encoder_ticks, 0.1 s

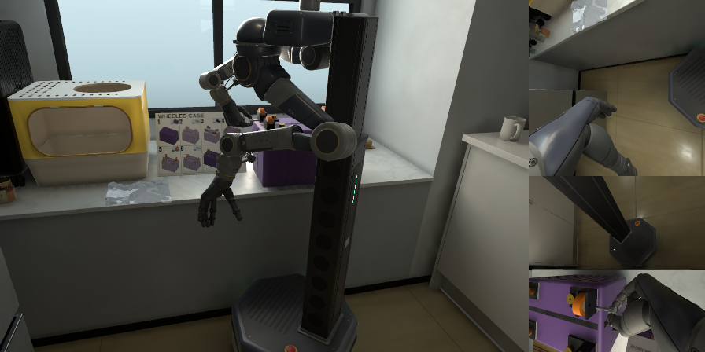R joints 15 90 -113 86 106 -100 -30, 342 -171 979, -18 -89 -42, -42 46 -78, 4, tips 15 33 124, 16 59 125, 7 45 64, -10 42 57, -22 42 52. L joints -13 -57 17 129 0 -63 -1, 128 306 812, -44 26 -86, -90 -4 44, 96, tips 15 12 123, 21 -106 124, 4 -106 125, -13 -107 122, -28 -104 102. Torso joints 639. Base. Camera -446 1074 1392, 45 -79 -41, -86 -51 3
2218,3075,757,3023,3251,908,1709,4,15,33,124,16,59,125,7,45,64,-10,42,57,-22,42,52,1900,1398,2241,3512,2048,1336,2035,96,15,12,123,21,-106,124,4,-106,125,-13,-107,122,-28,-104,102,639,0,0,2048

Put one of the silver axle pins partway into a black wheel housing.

2232,3076,744,3048,3246,927,1716,0,16,43,121,18,50,122,7,45,64,-10,43,56,-22,42,52,1900,1398,2241,3513,2048,1335,2034,96,15,12,123,21,-106,124,4,-106,125,-13,-107,122,-28,-104,102,638,0,0,2048
